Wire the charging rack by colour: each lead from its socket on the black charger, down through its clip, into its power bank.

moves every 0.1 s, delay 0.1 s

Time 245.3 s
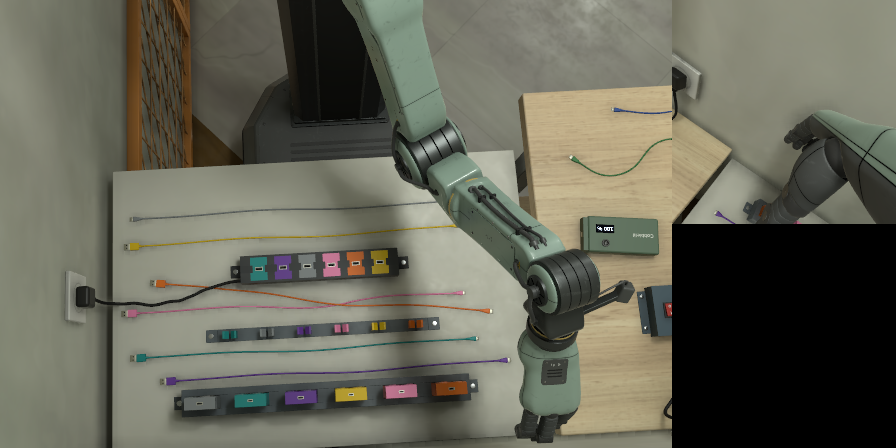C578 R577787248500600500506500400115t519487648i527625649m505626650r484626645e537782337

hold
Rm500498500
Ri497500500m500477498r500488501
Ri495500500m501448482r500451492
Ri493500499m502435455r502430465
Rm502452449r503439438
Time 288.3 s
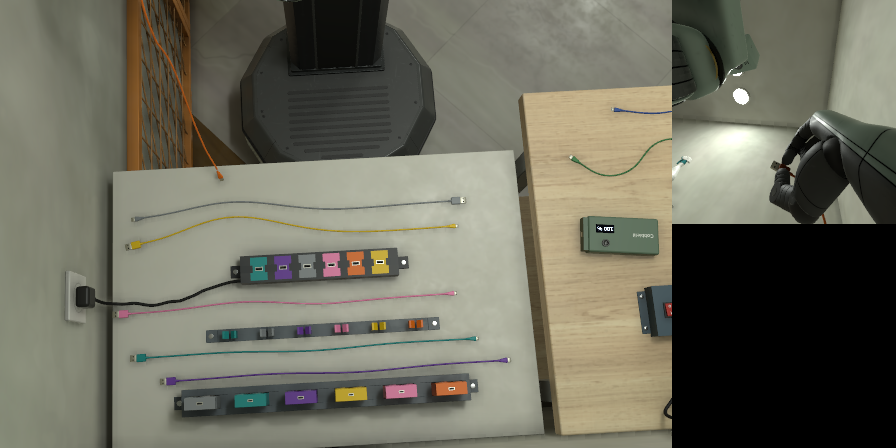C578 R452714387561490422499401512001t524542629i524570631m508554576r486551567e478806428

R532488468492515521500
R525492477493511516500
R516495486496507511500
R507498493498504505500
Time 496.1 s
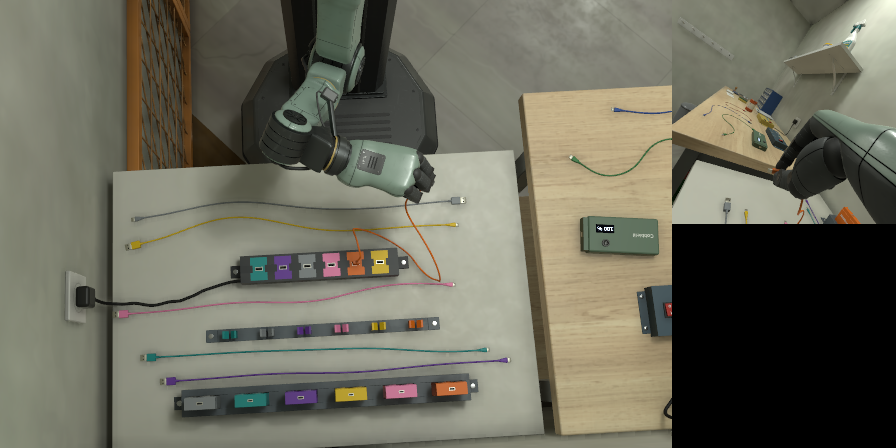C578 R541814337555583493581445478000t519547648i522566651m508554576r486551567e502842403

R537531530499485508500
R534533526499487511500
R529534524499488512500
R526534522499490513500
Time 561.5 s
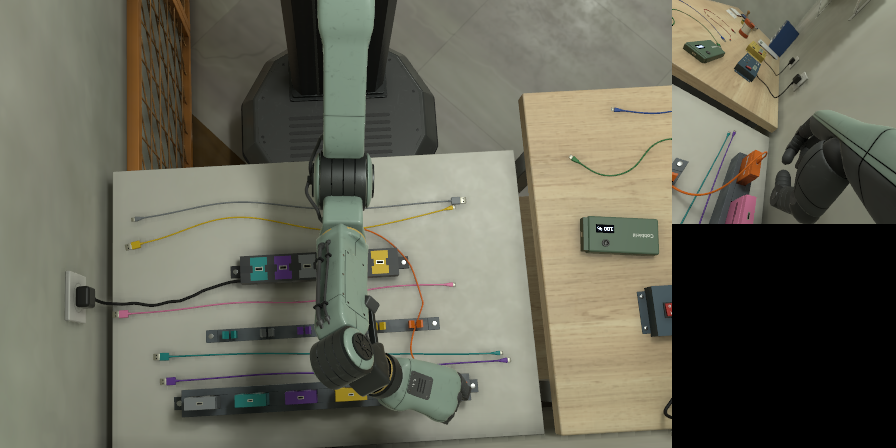C578 R534811245511598486593485466001t522541629i524570631m508552589r486548580e500804332

R461498513511528498500t500500499i500498499
R463504515510528499500t501505497i501494497m500500498r500500497
R464509516510529500500t500501500i500501500m500500501r501500500
R466514517509529501500t500504499i500497499m500500499r500500499
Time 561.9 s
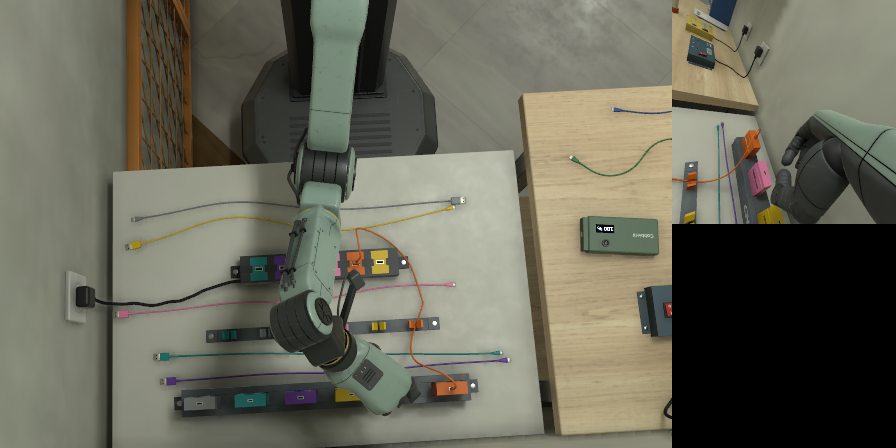C578 R515812252511599499564492424000t523544627i525566629m508552588r487548578e495812339

R467517518508529502500t499499502i499503502m500500501r500500501
R468520519508529503500t500499501
R469522519508529503500r500500501
R471522518507527503500
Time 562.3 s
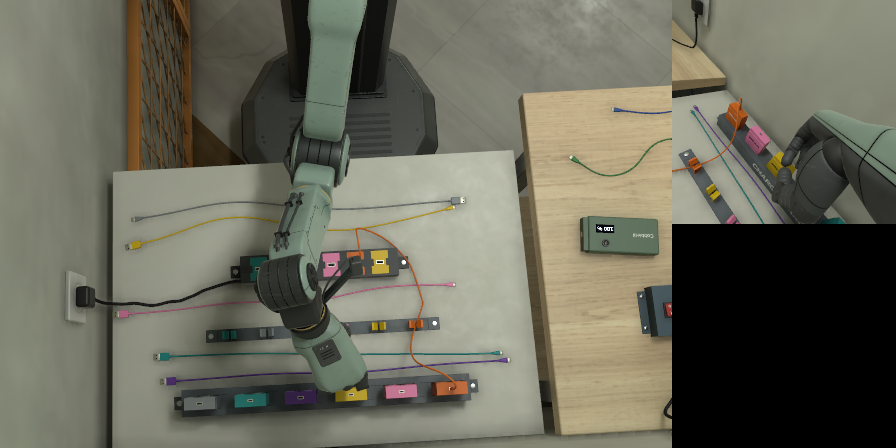C578 R502819260510599505530502404000t522543628i524569631m508552589r487548579e494820349

R474520517506525503500
R480516513504519502500
R488511509503512502500
R495506504502506502500
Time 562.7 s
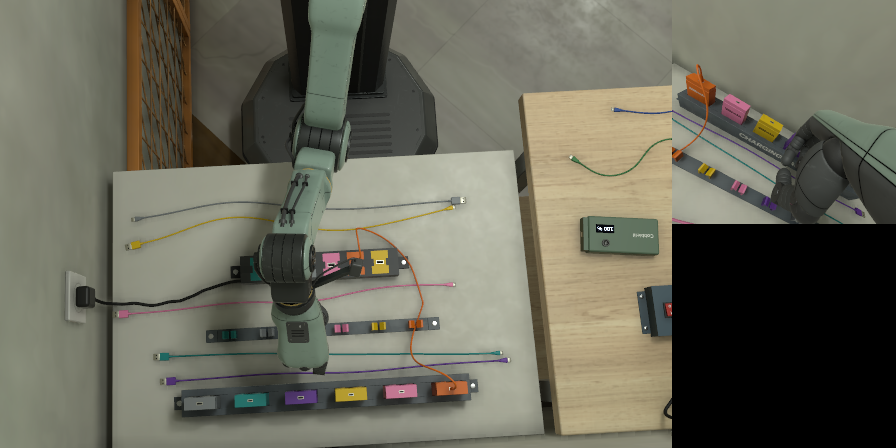C578 R491827267510599509494510401000t522543628i524569631m508552589r487548580e494825355

R499502501
hold
hold
hold
R500495499e500495500
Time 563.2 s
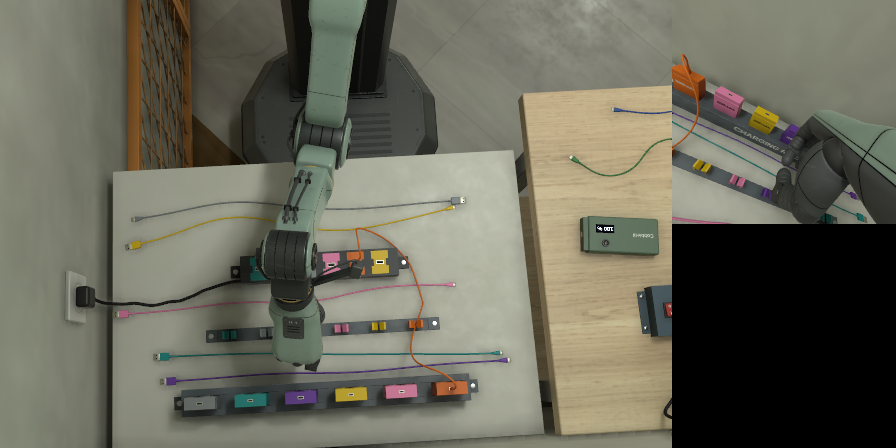C578 R491827268509599510493511401000t522543628i524569631m508552589r487548580e494825355

R500488499e500488500
R500481500e500482500
R501476501e500479499
R500473500e499477497
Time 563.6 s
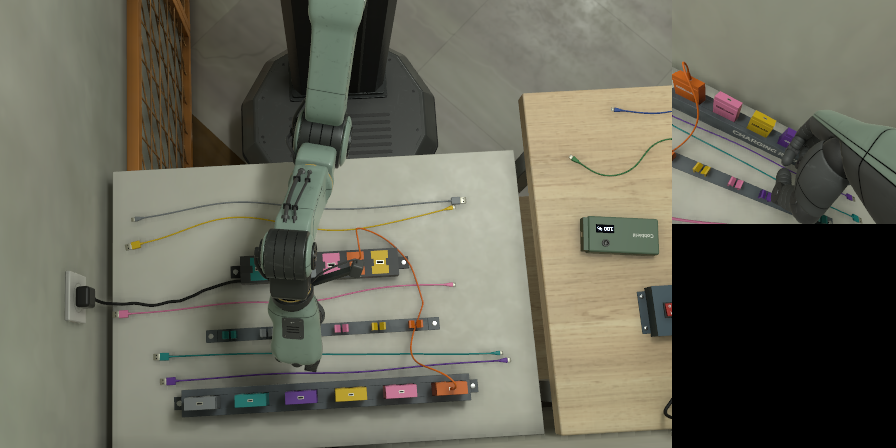C578 R491819268509599510493510401000t522543628i524569631m508552589r487548580e494818355

R500477500e499479499
R500481500e500480500
R500481500e500480501
R500480500e500480501
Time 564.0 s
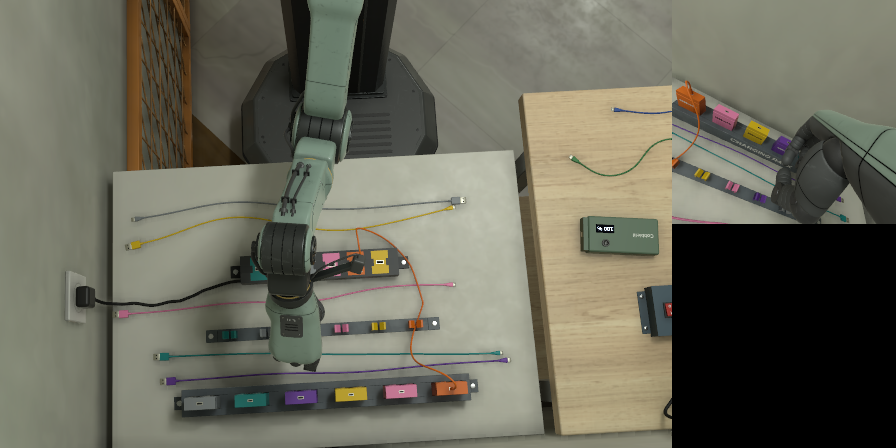C578 R491811267509599510493511401000t522543628i524569631m508552589r487548580e494808354

R500480500e500480501
R500483500e500481503
R500490500e501486504
hold
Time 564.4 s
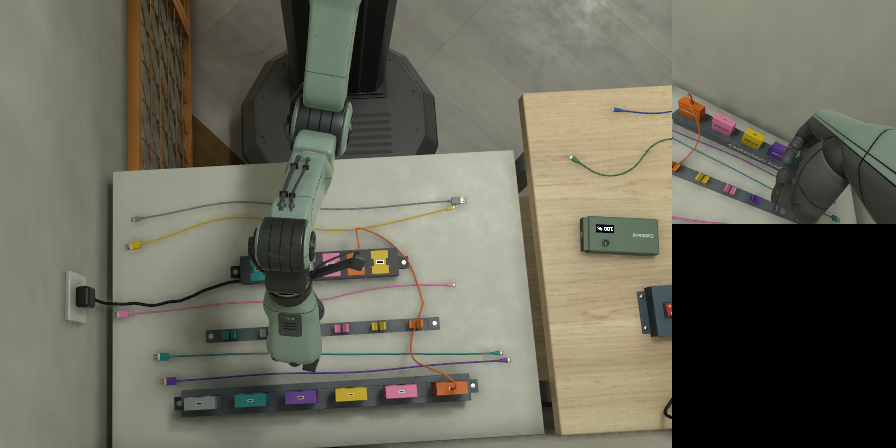C578 R491802267509599510493511401000t522543628i524569631m508552589r487548580e494800355

hold
hold
hold
hold
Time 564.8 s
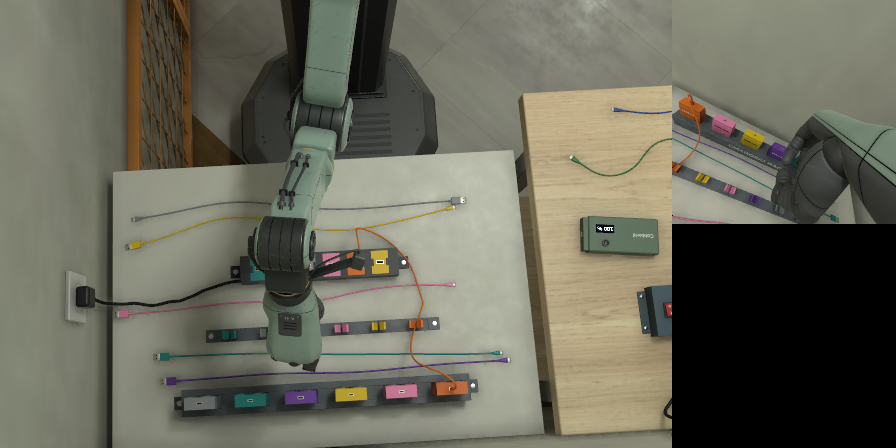C578 R491803267509599510493511401000t522543628i524569631m508552589r487548580e494800355

B503500500
B513500500
B527500500
B539500500
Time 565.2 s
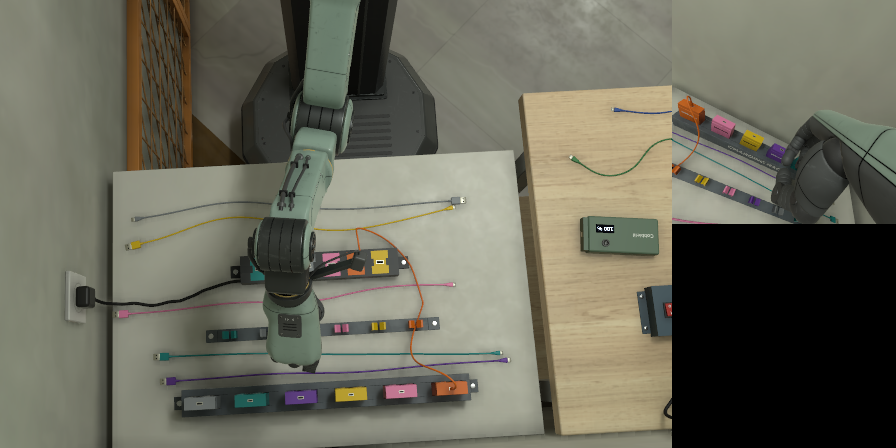C578 R491801263509599509493510401000t522543628i524569631m508552589r487548580e495800349

B544500500
B542500501
B533500501
B519500500
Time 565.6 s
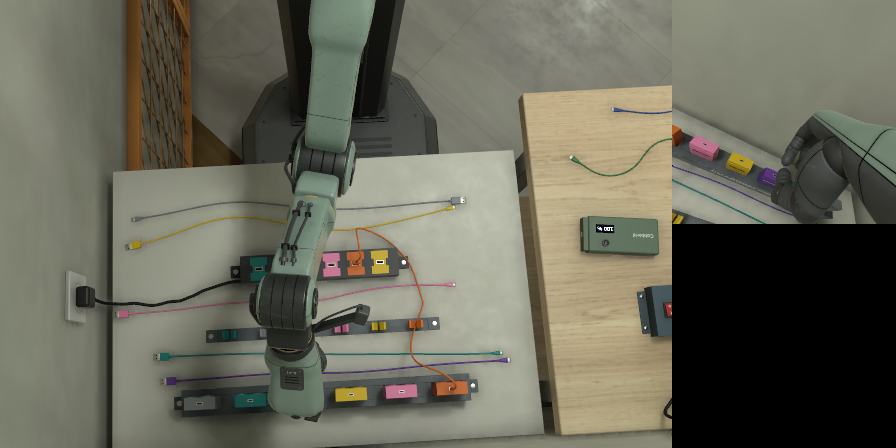C578 R492803244509599510493511401000t522543628i524569631m508552589r487548580e496800331

hold
R500497504
hold
hold
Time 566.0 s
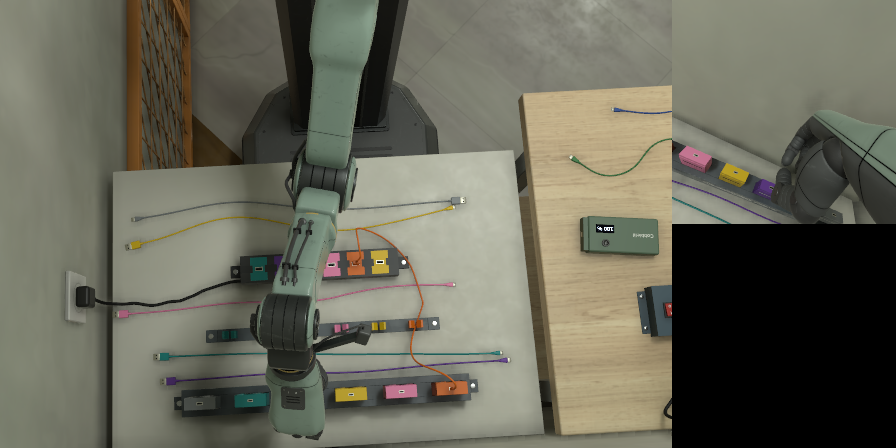C578 R492802243509599510493510401000t522543628i524569631m508552589r487548580e496800330

hold
hold
hold
hold
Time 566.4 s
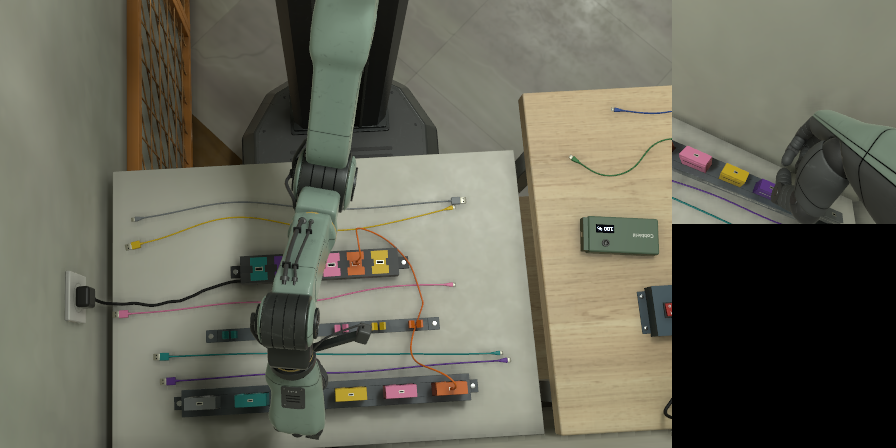C578 R492802242509599510493511401000t522543628i524569631m508552589r487548580e496800330

R496503504501504500500
R490508507502510501500
R482514511502518501500
R476519515503524502500
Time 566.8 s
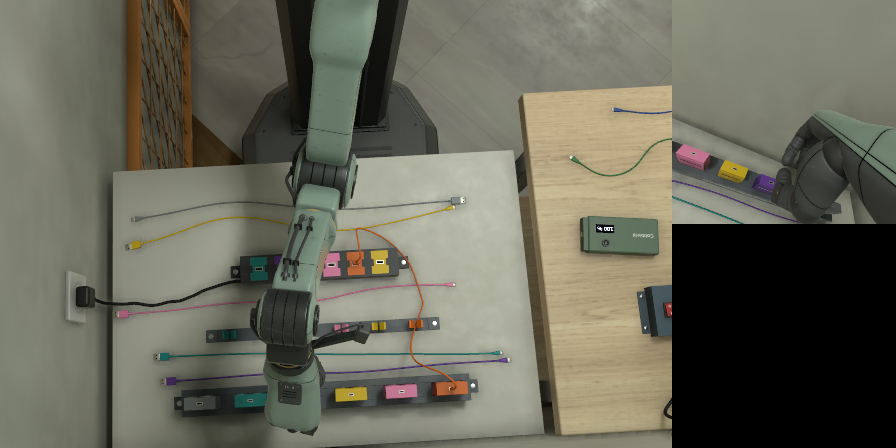C578 R488806245510599511478513403000t522543628i524569631m508552589r487548580e496802333

R472522517504528502500
R471523516505529502500
R470524513505530502500
R470525511504531502500
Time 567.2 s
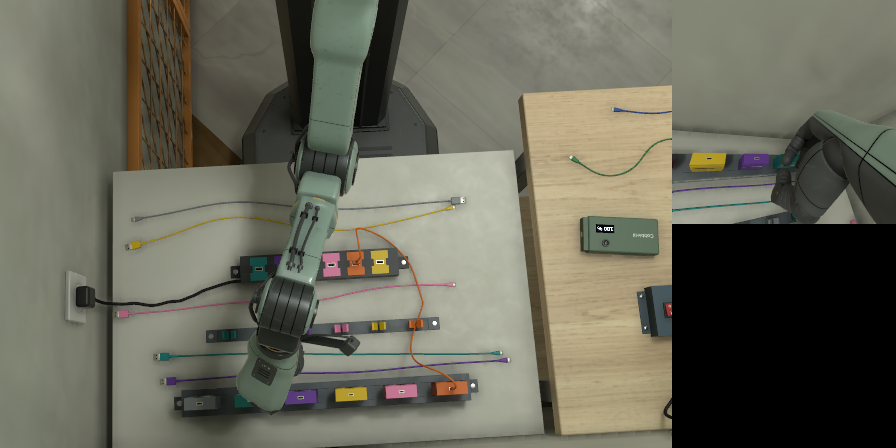C578 R477814252513598512443517420000t522543628i524569631m508552589r487548580e496805339

R470525509503531503500
R470524507502530503500
R470524505501530502500
R470523503501531502500
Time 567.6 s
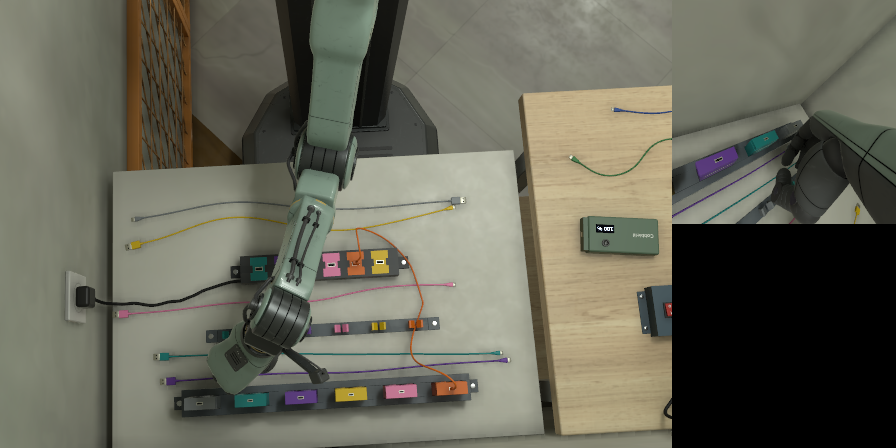C578 R464825255516598509412518455000t522543628i524569631m508552589r487548580e495806341

R470522502501531503500
R469521501500530504500
R469519501498530504500
R468517503497530504500
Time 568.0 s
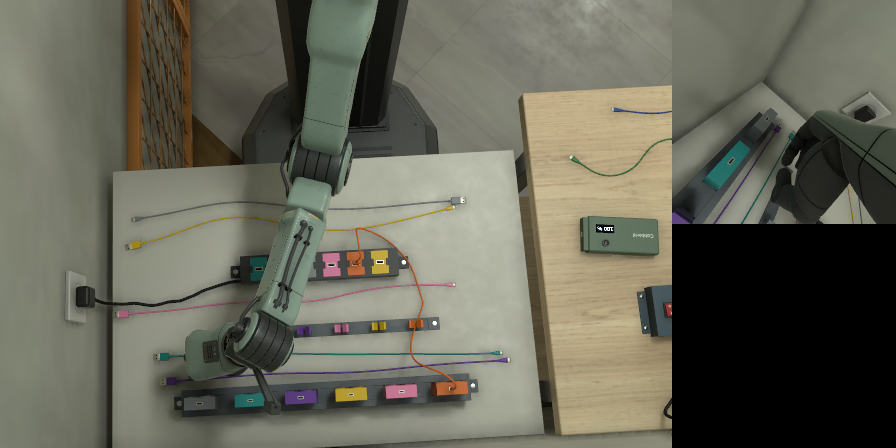C578 R448836256514599501401514506000t522543628i524569631m508552589r487548580e492803337

R468514505497530506500
R467512506497530507500
R467510508496529507500
R467508510495529508500
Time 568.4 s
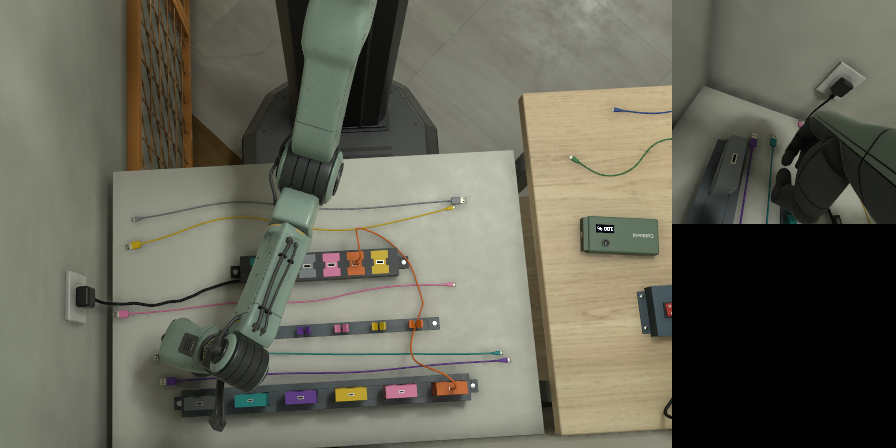C578 R433842259503600491413507549000t522543628i524569631m508552589r487548580e488800332

R467506512495529510500
R468504515495528511500
R468501517495527511500
R469500518495527512500
